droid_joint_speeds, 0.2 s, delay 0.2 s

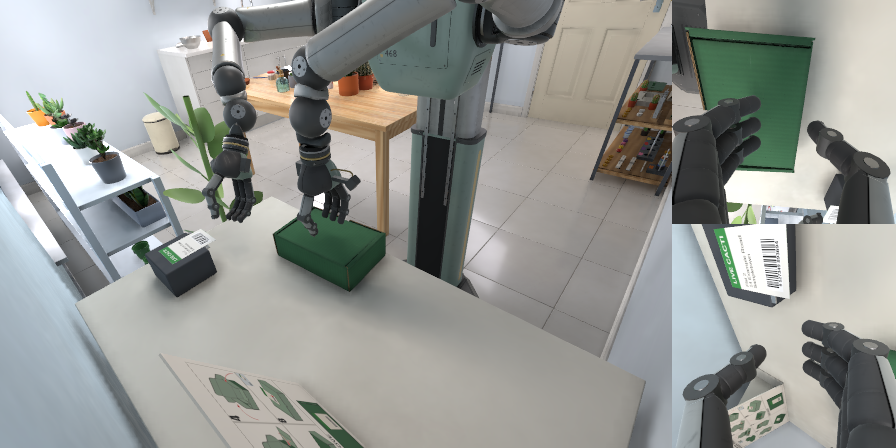R joints 93 52 -111 110 -39 -26 -43, 626 -193 944, 57 21 -80, -82 3 -58, 35, tips 0 -27 144, 23 26 146, 0 26 147, -23 26 147. L joints 110 9 -123 95 -59 16 -2, 520 28 947, 1 0 -100, 100 4 1, 46, tips 0 33 145, 23 -31 147, 0 -31 147, -23 -31 147. Torso joints 770. Base. Camera 949 490 1386, -58 -57 -58, -66 75 -9

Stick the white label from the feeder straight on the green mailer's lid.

[-0.25, 0.03, -0.15, -0.21, 0.59, -0.05, -0.43, 0.72, 0.000, 0.000, 0.000, 0.000, 0.000, 0.000, 0.000, 0.000, 0.000, 0.000, 0.000, 0.000, 0.05, -0.10, -0.15, -0.14, 0.15, 0.02, -0.02, 0.62, 0.000, 0.000, 0.000, 0.000, 0.000, 0.000, 0.000, 0.000, 0.000, 0.000, 0.000, 0.000, 0.001, 0.000, 0.000, 0.00]
